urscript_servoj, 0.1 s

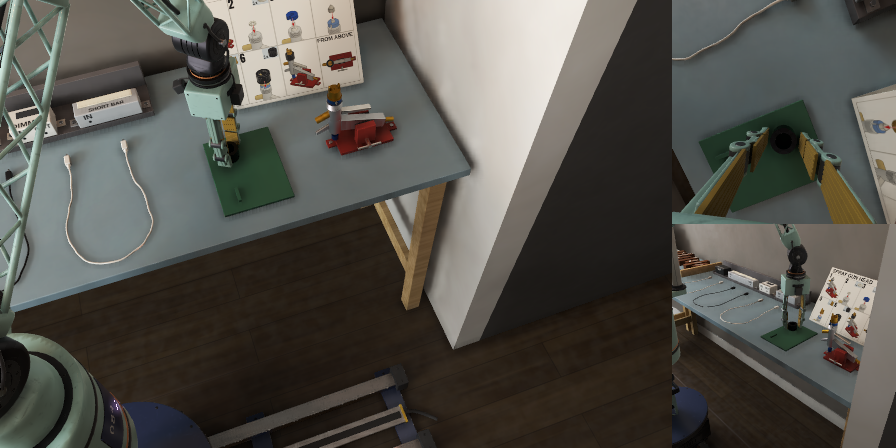R joints -48 43 111 0 26 -103, 507 538 41, 0 0 -100, 48 88 0, 61. Torso joints 156. Base. Camera 467 -473 1210, 16 52 -84, 95 -31 -1
servoj([-0.8448, 0.7429, 1.9441, 0.0000, 0.4570, -1.7933])
rq_move(167)
set_torso([0.156])
set_base([0.000, 0.000, 0.0000])

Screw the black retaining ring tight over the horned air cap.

servoj([-0.8454, 0.7426, 1.9458, 0.0001, 0.4558, -1.7929])
rq_move(202)
